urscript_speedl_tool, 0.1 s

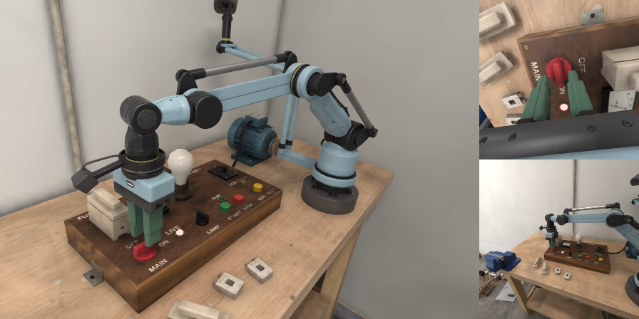R -132 353 423, 0 100 0, -80 0 60, 27. Camera 1340, 4 42 91, 100 -9 0

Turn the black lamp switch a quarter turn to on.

speedl(in_tool([-0.125, -0.019, -0.059, 0.00, 0.00, -0.89]), a=5)
rq_move(182)
